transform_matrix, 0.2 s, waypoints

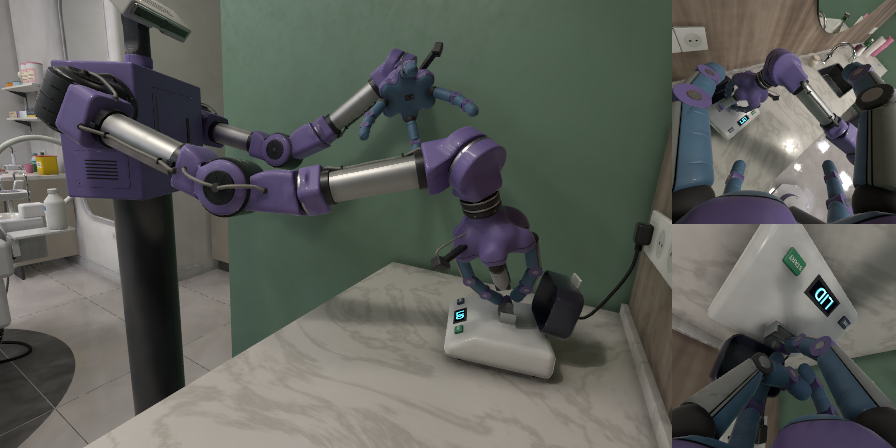R 879 -342 1001, 42 21 -88, 22 92 33, 0, tips 0 31 133, 16 -1 180, 0 44 179, -14 0 179. L 716 -193 1307, 7 -84 -54, -24 -54 80, 195, tips 0 110 179, 110 0 179, 0 -110 179, -110 0 179. Camera 592 -950 1254, -4 97 -22, 100 5 4
right matrix: -0.880 0.221 0.421 0.879 0.332 0.919 0.211 -0.342 -0.340 0.325 -0.882 1.001; gripper: 0.000; thumb: 0.000 0.031 0.133; index: 0.016 -0.001 0.180; middle: 0.000 0.044 0.179; ring: -0.014 0.000 0.179
left matrix: 0.967 -0.244 0.073 0.716 -0.073 -0.542 -0.837 -0.193 0.244 0.804 -0.542 1.307; gripper: 0.195; thumb: 0.000 0.110 0.179; index: 0.110 0.000 0.179; middle: 0.000 -0.110 0.179; ring: -0.110 0.000 0.179

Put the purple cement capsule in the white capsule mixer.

right matrix: -0.875 0.236 0.423 0.881 0.345 0.916 0.203 -0.342 -0.340 0.323 -0.883 0.996; thumb: 0.000 0.031 0.132; index: 0.012 -0.001 0.178; middle: 0.000 0.045 0.179; ring: -0.011 0.000 0.177
